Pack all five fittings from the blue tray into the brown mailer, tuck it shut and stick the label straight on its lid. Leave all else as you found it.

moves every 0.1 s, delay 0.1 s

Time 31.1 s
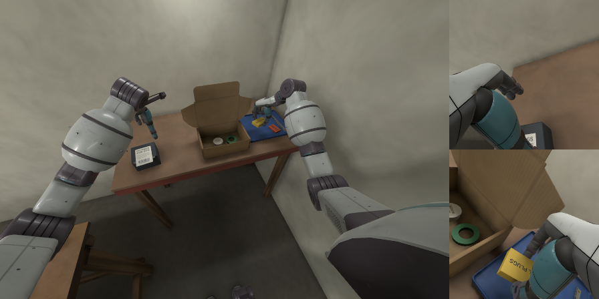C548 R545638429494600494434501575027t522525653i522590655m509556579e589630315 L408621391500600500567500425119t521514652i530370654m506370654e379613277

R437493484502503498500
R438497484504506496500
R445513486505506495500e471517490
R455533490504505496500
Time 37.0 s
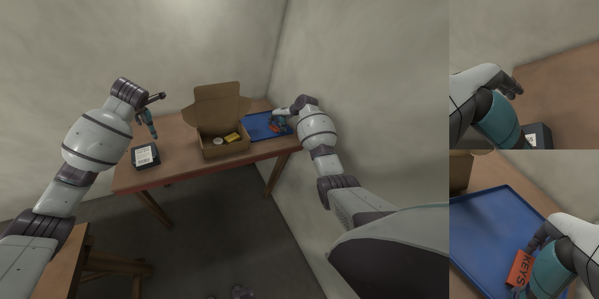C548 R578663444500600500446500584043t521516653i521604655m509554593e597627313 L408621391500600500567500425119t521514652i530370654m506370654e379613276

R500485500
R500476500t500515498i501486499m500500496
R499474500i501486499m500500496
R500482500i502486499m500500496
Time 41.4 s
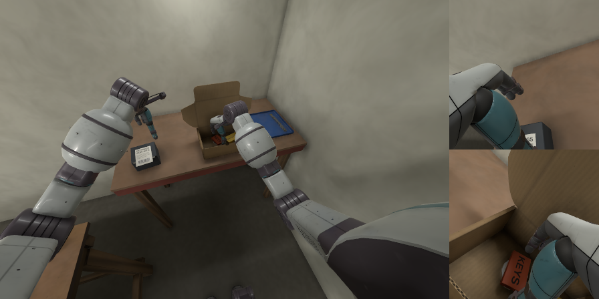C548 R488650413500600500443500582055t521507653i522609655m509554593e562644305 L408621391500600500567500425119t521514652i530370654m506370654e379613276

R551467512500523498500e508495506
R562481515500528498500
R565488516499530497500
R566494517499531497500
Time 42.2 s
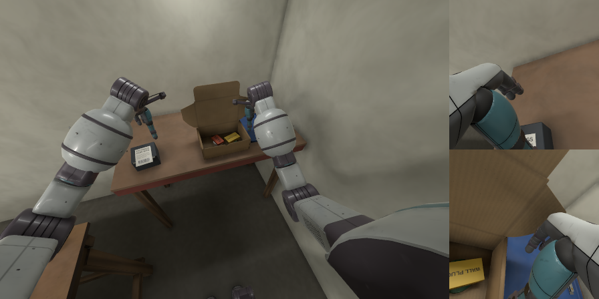C548 R531635424504600497508503600055t521507653i522609655m509554593e569639309 L408621391500600500567500425119t521514652i530370654m506370654e379613276

hold
hold
hold
Rt500499500i500501500
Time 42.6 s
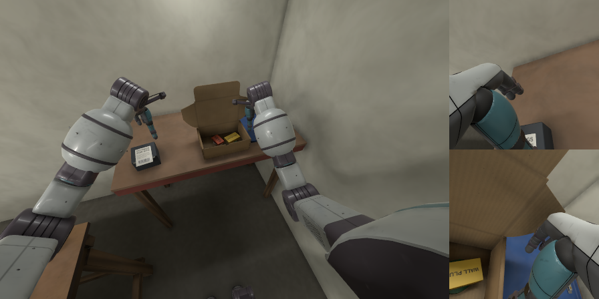C548 R531635424505600497508502600055t521507653i522609655m509554593e569639310 L408621391500600500567500425119t521514652i530370654m506370654e379613276

Rt500495500i500506500
Rt500488500i500513500
Rt500483499i500517499
Rt500484498i500514498
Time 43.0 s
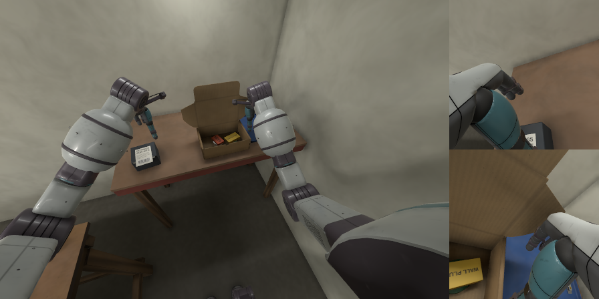C548 R531635424505600497508502600068t521499654i521619655m509554593e569639310 L408621391500600500567500425119t521514652i530370654m506370654e379613276

hold
hold
hold
hold
R526500510500513499500t500505501i500499500
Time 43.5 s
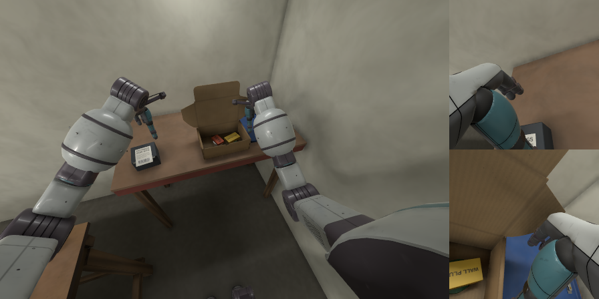C548 R531635424505600497508502600085t521486652i521628653m509554593e569639310 L408621391500600500567500425119t521514652i530370654m506370654e379613276

R552501522500527498500t500509501i500496501
R560502532501533498500t500512501i500493501
R554506539502534498500t500512501i500493500
R546512547504533498500t500511500i500493499
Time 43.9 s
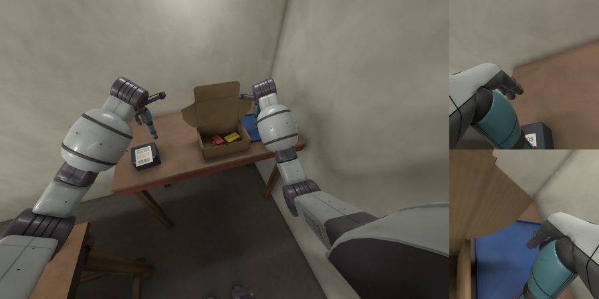C548 R548636432505600496539502592072t521495653i522620656m509554593e569636314 L408621391500600500567500425119t521514652i530370654m506370654e379613276

R540517550506533497500t500506500i500494498
R543523544506533498500t500505500i500494499e489472528
R549527535505533499500t500505500i500497500e494471527
R550536526505530499500t500501500e496474523
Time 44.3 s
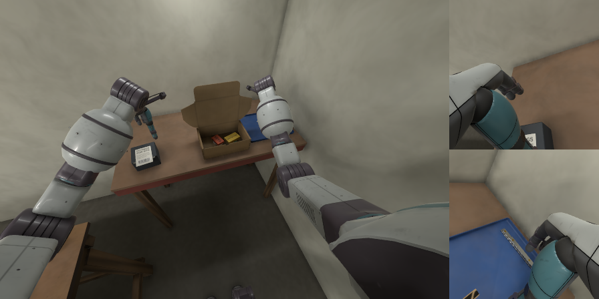C548 R567643452505600498578497563058t521505653i522612654m509554593e563625326 L408621391500600500567500425119t521514652i530370654m506370654e379613276

R541542519504524499500t500509500i500490500m500500499
R523529511503514499500t500501500i500499500m500500501
Rt500505500i500496500m499500500
R500501500t500498500i500503500m500500501
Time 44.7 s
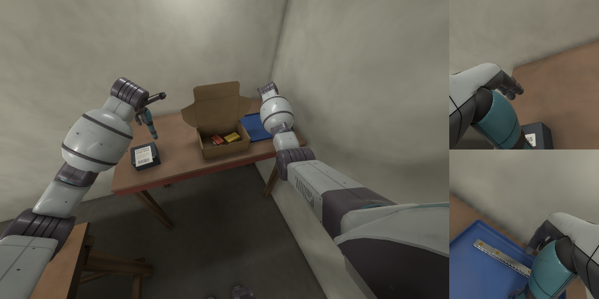C548 R583657460504600500594496532048t521511653i522604655m509554592e561615335 L408621391500600500567500425119t521514652i530370654m506370654e379613276

hold
R500500500
R497501500501499500500
R493503500501498500500t500499500
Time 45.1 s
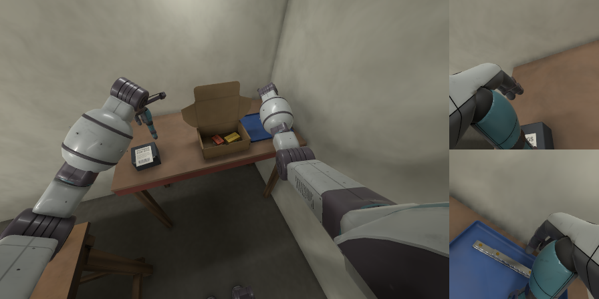C548 R583657461505600501595494532051t521510653i522607655m509554593e562615335 L408621391500600500567500425119t521514652i530370654m506370654e379613276

R494508500
R498511500
R501510500
R500507500
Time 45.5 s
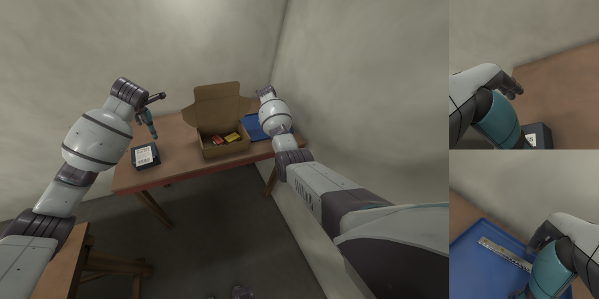C548 R581660461505600502594494534052t521509653i522607655m509554593e561616334 L408621391500600500567500425119t521514652i530370654m506370654e379613276

R496502499
R491501497
R488501496
R489500496t500502500i500499500
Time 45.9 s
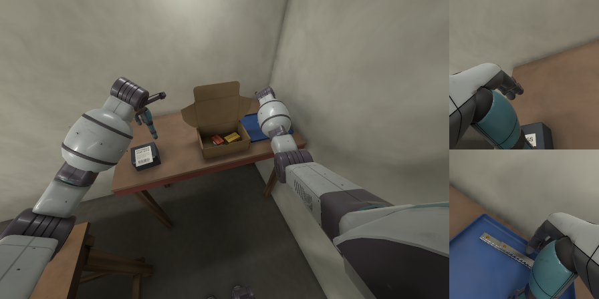C548 R579662460505600502594494534052t521509653i522607655m509554593e560617334 L408621391500600500567500425119t521514652i530370654m506370654e379613276

R495494498t500504499i499500500
R501489501t501507493
R508489503t502511485i500501500
R512495504t502510481
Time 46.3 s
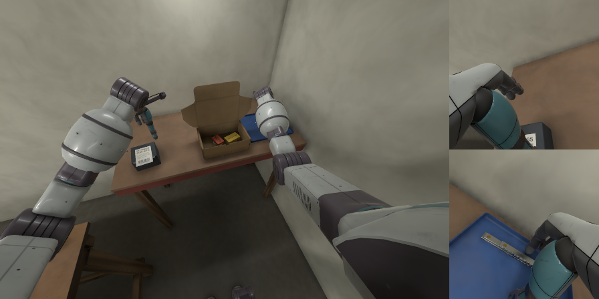C548 R577659459505600503594494534047t522513652i521607655m509554593e559618333 L408621391500600500567500425119t521514652i530370654m506370654e379613276

R514498505t502507486
R514498505t501506493
R509498503t500506498
hold
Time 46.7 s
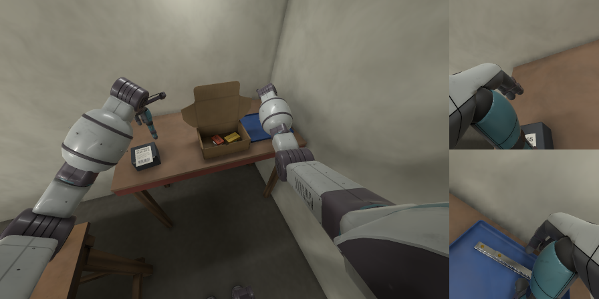C548 R583658461505600502594494534036t524525634i521608655m509554593e561615335 L408621391500600500567500425119t521514652i530370654m506370654e379613276

Rt500501500
Rt501504499i501491500m500500498
Rt500494502i500499500m500500499
Rt500497500i500497499
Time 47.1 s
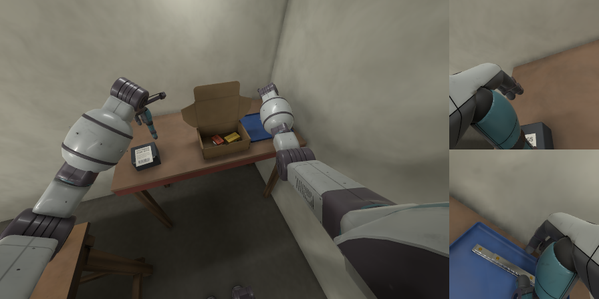C548 R583658462505600502594494534031t524529633i522607655m509554593e562615335 L408621391500600500567500425119t521514652i530370654m506370654e379613276

Rt499500500i500497493m500500501
Rt500507499i501492488
Rt500507500i502491484
Ri502491487
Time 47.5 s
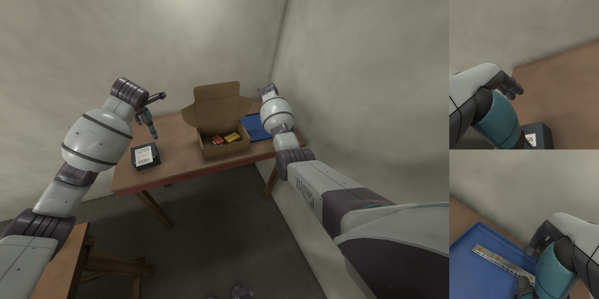C548 R583658462505600502594494534028t524529633i522599648m509554593e562615335 L408621391500600500567500425119t521514652i530370654m506370654e379613276

Rt499496502i502491492
Rt499489504i501490497
Rt500497500i501495497m500500499
Rt502511494i502489495m500500496
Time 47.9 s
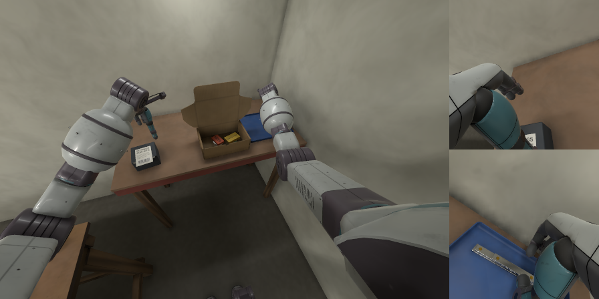C548 R583658462505600502594494534024t523526636i525586635m509554593e562615335 L408621391500600500567500425119t521514652i530370654m506370654e379613276

Rt501500497i500498500m499500500
Rt500500499m500500501
Rt499499501
hold
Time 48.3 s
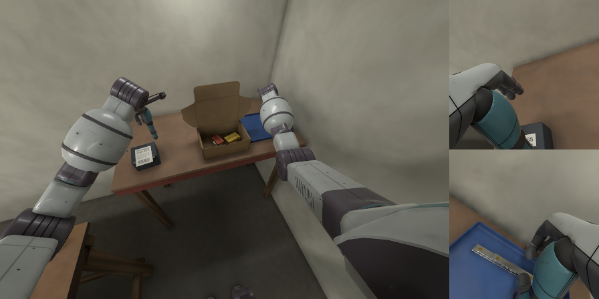C548 R583658462505600502594494534018t524530633i526582634m508554592e562615335 L408621391500600500567500425119t521514652i530370654m506370654e379613276

Rt500503500
Rt501507498i501492497m500500498
Rt500501500i500500501m500500501
Ri500501501m500500501
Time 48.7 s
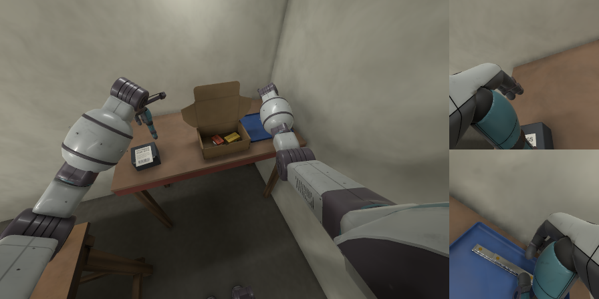C548 R583658462505600502594494534014t524533633i526581635m509554592e562615335 L408621391500600500567500425119t521514652i530370654m506370654e379613276

hold
Rt500499501
R501500500
R504504501
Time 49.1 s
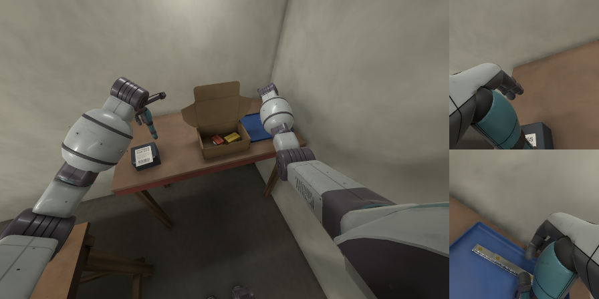C548 R583658462505600502594494534014t524534633i526582635m509554593e562615335 L408621391500600500567500425119t521514652i530370654m506370654e379613276

R508509502
R507515502
R503519501
R501520500
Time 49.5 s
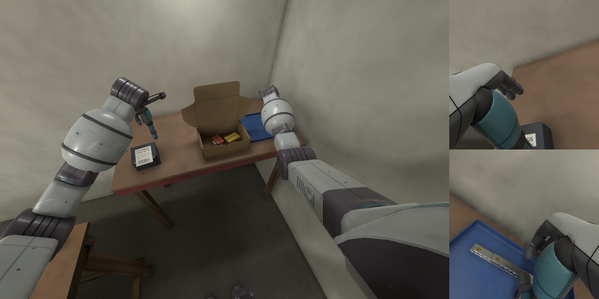C548 R586662462505600502594494533014t524534633i526582635m509554593e562615335 L408621391500600500567500425119t521514652i530370654m506370654e379613276

R500517500
R500509500
Ri500501500
R501505500
